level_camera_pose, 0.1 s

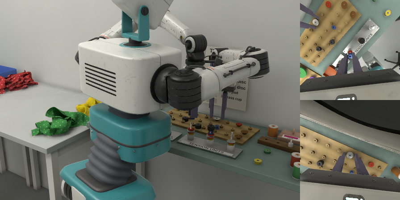R 288 551 1402, 0 100 0, 92 0 -38, 37. L 161 472 1220, 0 100 0, 23 0 -97, 17. Base. Camera 585, 0 33 95, 100 0 0
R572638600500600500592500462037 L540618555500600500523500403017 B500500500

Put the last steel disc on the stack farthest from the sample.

R572639600500600500592500462022 L539620555500600500523500403010
